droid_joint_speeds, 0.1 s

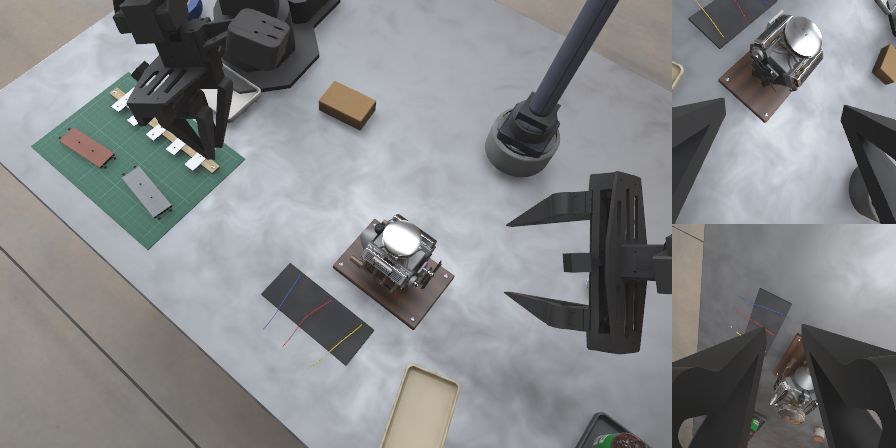R joints 29 -14 113 11 64 -86, 341 -271 197, 18 30 -94, -90 -33 -28, 20. L joints 53 -3 110 32 40 163, 270 69 192, 6 -66 -75, -80 -48 36, 66. Camera 528 27 660, -36 -26 -90, -57 82 -1

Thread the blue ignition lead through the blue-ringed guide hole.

[0.20, 0.66, -0.44, -0.10, 0.18, 1.95, 0.89, -0.14, 0.35, -0.17, 0.61, -0.04, -0.13, 0.00]
